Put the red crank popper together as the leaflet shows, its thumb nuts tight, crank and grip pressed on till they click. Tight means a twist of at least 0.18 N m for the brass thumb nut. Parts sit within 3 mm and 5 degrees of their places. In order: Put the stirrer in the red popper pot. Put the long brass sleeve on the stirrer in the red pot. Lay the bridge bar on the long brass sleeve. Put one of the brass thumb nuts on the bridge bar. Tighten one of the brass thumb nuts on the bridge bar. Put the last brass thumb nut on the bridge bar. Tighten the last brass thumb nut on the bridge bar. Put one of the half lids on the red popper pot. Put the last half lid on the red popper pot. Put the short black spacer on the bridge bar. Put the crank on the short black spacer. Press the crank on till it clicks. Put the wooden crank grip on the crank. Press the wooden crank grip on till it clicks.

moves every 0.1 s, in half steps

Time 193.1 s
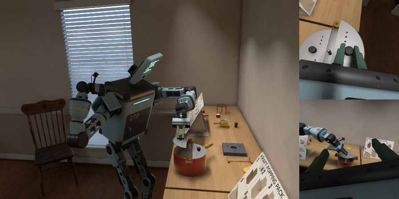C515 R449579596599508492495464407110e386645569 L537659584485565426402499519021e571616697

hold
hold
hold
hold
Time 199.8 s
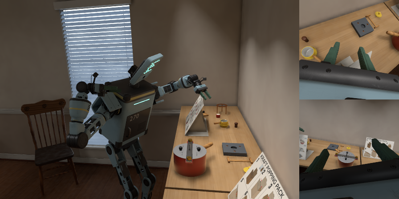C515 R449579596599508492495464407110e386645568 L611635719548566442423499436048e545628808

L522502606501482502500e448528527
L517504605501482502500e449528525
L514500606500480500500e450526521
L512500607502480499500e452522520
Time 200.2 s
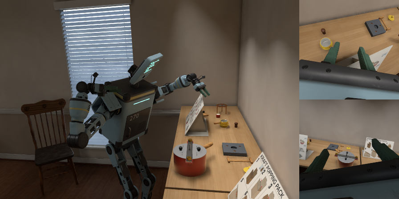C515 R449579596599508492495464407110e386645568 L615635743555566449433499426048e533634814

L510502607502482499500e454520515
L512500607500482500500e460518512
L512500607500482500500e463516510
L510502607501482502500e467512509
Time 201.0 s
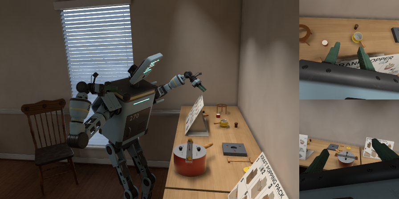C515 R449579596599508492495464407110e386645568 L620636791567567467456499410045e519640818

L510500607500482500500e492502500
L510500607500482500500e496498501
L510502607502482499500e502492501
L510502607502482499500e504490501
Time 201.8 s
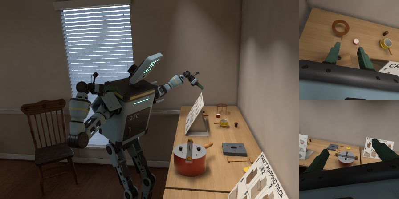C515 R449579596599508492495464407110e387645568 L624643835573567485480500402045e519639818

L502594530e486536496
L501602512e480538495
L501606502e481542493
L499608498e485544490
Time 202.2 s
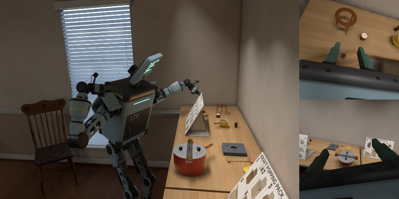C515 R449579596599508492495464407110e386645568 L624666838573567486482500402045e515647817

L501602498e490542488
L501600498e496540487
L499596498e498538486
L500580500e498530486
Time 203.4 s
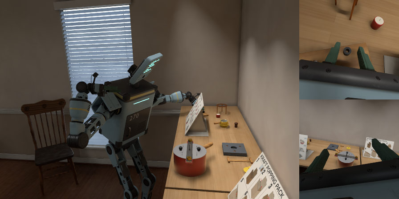C515 R449579596599508492495464407110e387645568 L627697837573567486482500402045e517658813

L510528499
L502528499
L500524500
L500514500
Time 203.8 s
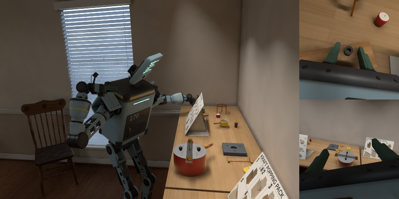C515 R449579596599508492495464407110e386645568 L628703838573567486482500402045e519658812

hold
L500500500
L500500500
L500500500500500500460
L502500499500500500460
L500500500500500500464
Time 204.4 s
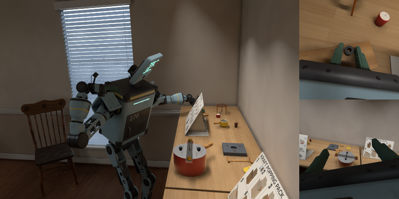C515 R449579596599508492495464407110e386645568 L628703838573567486482500402022e519659812

L500500500
L500496500
L500482500
L500466500
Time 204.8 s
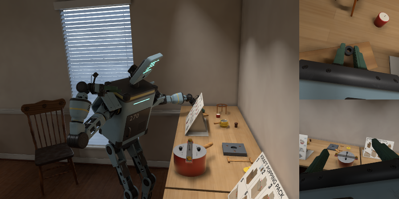C515 R449579596599508492495464407110e386645568 L628701837573567486482500402021e518658812

L500460500
L500464500
L498480501
L500494500
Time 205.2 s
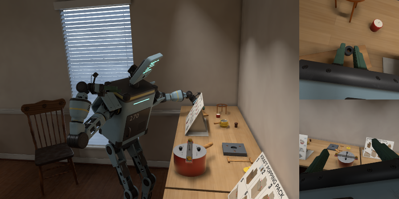C515 R449579596599508492495464407110e386645568 L628694837573567486482500402021e517654814

hold
hold
L500468500
L498432501e493476510
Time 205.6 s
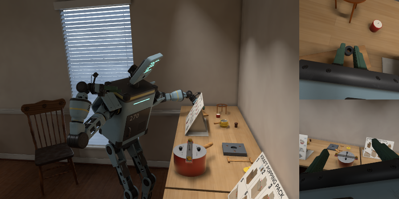C515 R449579596599508492495464407110e386645568 L628692838573567486482500402021e517653815

L498408501e493466512
L499398502e498460513
L500394500e505462511
L502396499
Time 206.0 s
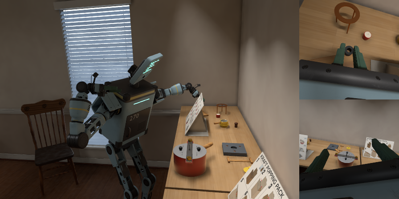C515 R449579596599508492495464407110e386645568 L628670838573567486482500402021e517645818

L500396494
L500396485e508460506
L498404465500504500500e511472503
L497416445500506500500
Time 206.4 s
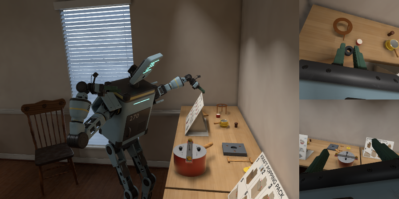C515 R449579596599508492495464407110e386645568 L628647833573567485480500402021e519637819

L495436423500508500500
L494456406500512500500
L494476398500512500500e498500501
L493492394498512501500e498510499
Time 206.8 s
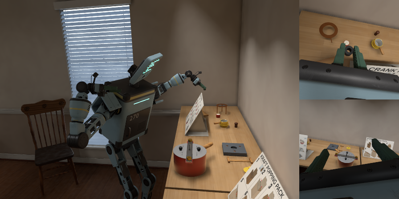C515 R449579596599508492495464407110e386645568 L626637814572567481473501404021e518634819

L492498392498514501500e504504499
L494498391500514500500e504502499
L494498391500512500500e510494499
L492502392500512500500e514494498
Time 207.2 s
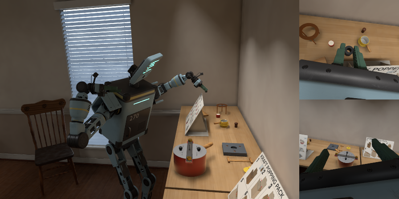C515 R449579596599508492495464407110e387645568 L625637793570567475465500406021e519635819

Re498500501 L493498394500514500500e522494496
L494502391500514500500e529494492
L492500392498512501500
L493494394498512501500
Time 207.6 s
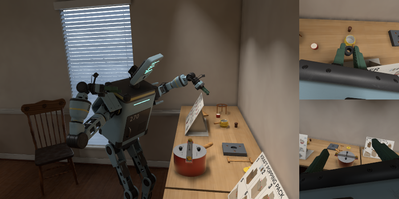C515 R449579596599508492495465407110e385645568 L622637766566567467456500410021e525633818

L493496394500514500500
L494502391500514500500
L492500392500512500500
L490498393499512498500e556486476
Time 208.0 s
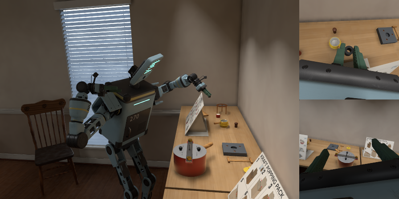C515 R449579596599508492495464407110e385644568 L621637742563567461447500415021e535628814

L486498392499512498500e558488471
L484498392500512500500e559482467
L480504393500514500500
L476500394500514500500
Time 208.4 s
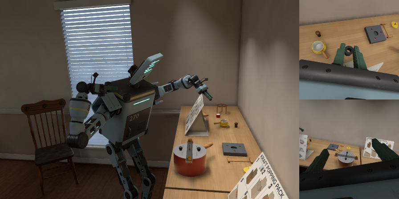C515 R449579596599508492495464407110e386645568 L617637719559567455439500421021e548625807

L473496398500512500500
L469498397500512500500
L465500398499512498500
L461500399500512500500
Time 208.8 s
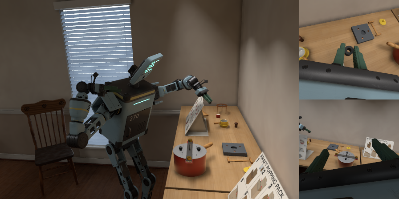C515 R449579596599508492495464407110e386645568 L610637696555567450432500426021e560621795

L458500402500514500500e551476440
L456498402500514500500
L452498404500512500500
L448502405500512500500
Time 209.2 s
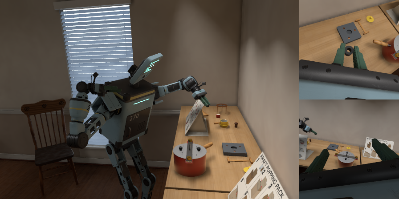C515 R449579596599508492495464407110e386645568 L599637674549567445425500433021e571616780

L447500407499512498500
L445500408500512500500e533476418
L445498408500512500500
L447498407500512500500
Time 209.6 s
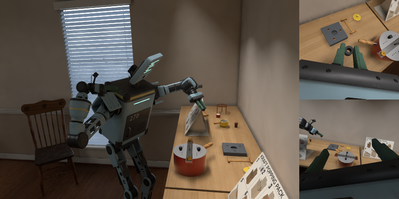C515 R449579596599508492495464407110e386645568 L587637654544567440420500441021e579611761

L447500407498512501500
L446500405498512501500
L444500406500514500500e504482403
L445498408499514498500
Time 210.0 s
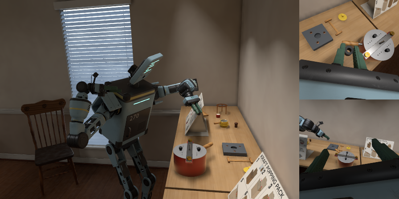C515 R449579596599508492495464407110e386645569 L575637633538567437414500448021e581609740

L445498408499512498500
L445502408500512500500
L447498407498512501500e483492409
L447500407498512501500e477492413
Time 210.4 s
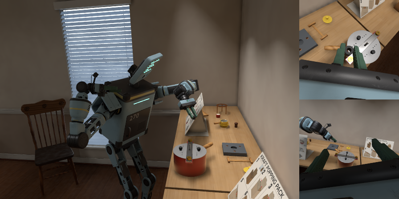C515 R449579596599508492495464407110e386645568 L563637613532567433410500457021e578607718

L445500408500512500500e471494413
L445502410499512498500
L453528424499510498500
L464558440498508501500
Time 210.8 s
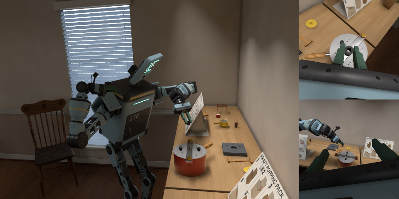C515 R449579596599508492495464407110e386645568 L551639593527567431407500464021e571607700

L482580466498506501500
L497590488e501546489
L502582501
L501564502
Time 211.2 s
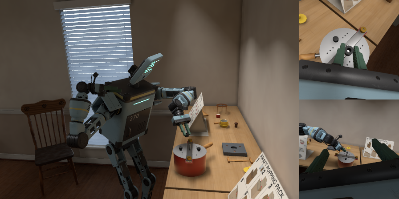C515 R449579596599508492495464407110e386645568 L548657589525567430406500467021e571617696

L500536500
hold
L501502502
hold
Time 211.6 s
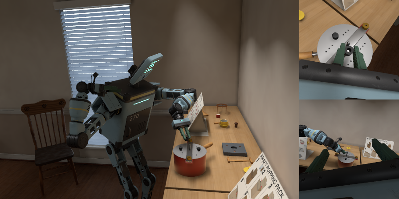C515 R449579596599508492495464407110e386645568 L548662589525566429406500467021e571620696

hold
hold
L506502484
L512504470
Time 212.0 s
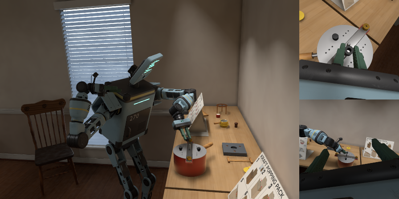C515 R449579596599508492495464407110e386645568 L549662587525567430406500467021e570620695

L512506463
L513506467
L507506481
L503508495
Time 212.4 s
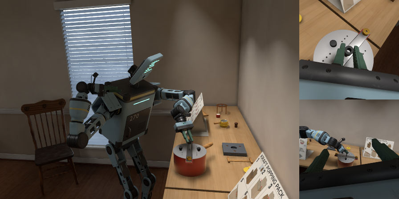C515 R449579596599508492495464407110e386645568 L551664581525567430406500467021e568622691

L500514500
L500520500
hold
L500504500
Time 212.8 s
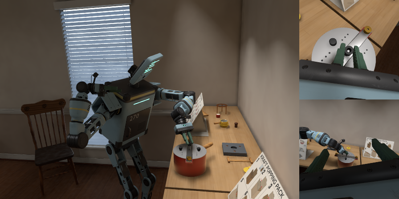C515 R449579596599508492495464407110e386645568 L551667581525567430406500467021e568624691

hold
hold
L500522500e498506499
L500542500e497518497
L500542500e498522499
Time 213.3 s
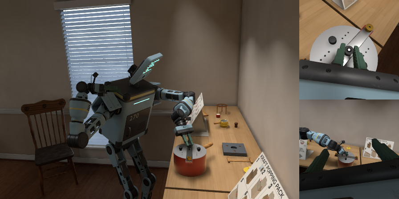C515 R449579596599508492495464407110e386645568 L551671581525566429406500467021e567625691

L500530500
L500510500
hold
hold
